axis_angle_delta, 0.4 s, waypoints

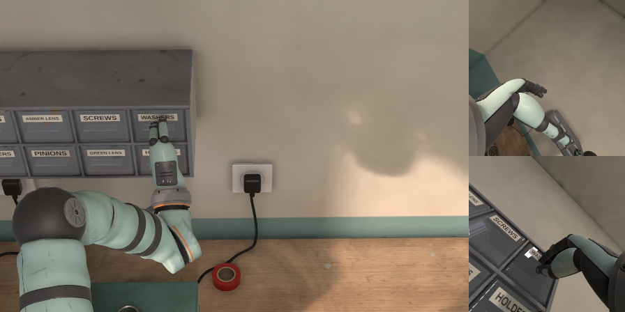R 407 -686 1371, 77 -64 -8, 6 -6 100, 1, tips 13 31 105, 18 45 105, 5 45 105. L 268 103 1578, 10 -98 16, -99 -10 3, 81, tips 13 10 103, 18 -89 104, 3 -89 105. Camera -377 -83 2245, 51 -51 -69, -71 -70 -1

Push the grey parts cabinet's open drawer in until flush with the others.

right position: 0.0 -0.1 0.0; rotation: 0.81 0.57 -0.14 0.1; gripper: 3.1; thumb: 0.0 -1.6 -0.1; index: 0.0 1.8 0.0; middle: -0.1 1.7 0.0
left position: 0.0 -0.1 0.0
